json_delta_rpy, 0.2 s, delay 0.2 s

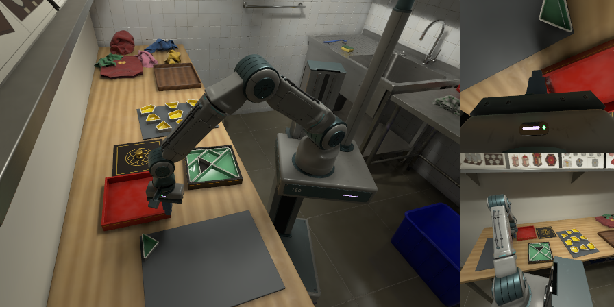R 303 -515 68, -1 0 -100, 3 -100 0, 0. Base. Camera 839 -302 802, -77 -2 -64, -8 99 6

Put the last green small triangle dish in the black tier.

{"arm": {"position": {"x": 37.0, "y": -12.4, "z": -4.5}, "rotation": {"roll": 0.5, "pitch": -0.2, "yaw": 7.1}}}
